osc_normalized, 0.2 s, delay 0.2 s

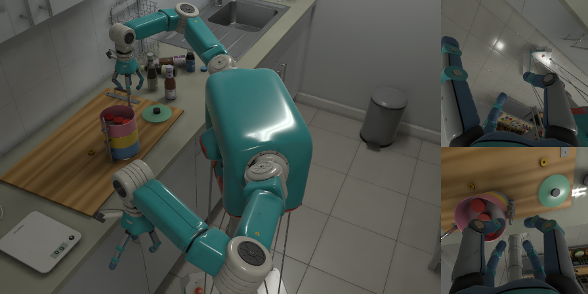R 374 -407 261, 0 -1 -100, -100 6 0, 47, tips 0 -30 123, 30 0 123, 0 30 123, -30 0 123. L 363 344 300, 0 0 -100, 67 -74 0, 43, tips 0 28 123, 96 0 109, 0 -28 123, -96 0 108. Base. Camera 319 1006 1167, -16 -74 -66, -98 19 2

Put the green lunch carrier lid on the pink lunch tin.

[-0.136, -0.196, -0.207, 0.000, -0.003, -0.210, 0.26, 0.000, 0.000, 0.000, 0.000, 0.000, 0.000, 0.000, 0.000, 0.000, 0.000, 0.000, 0.000, 0.000, 0.000, 0.000, 0.000, 0.000, 0.000, 0.32, 0.000, 0.000, 0.000, 0.000, 0.000, 0.000, 0.000, 0.000, 0.000, 0.000, 0.000, 0.000, 0.000, 0.000, 0.000]
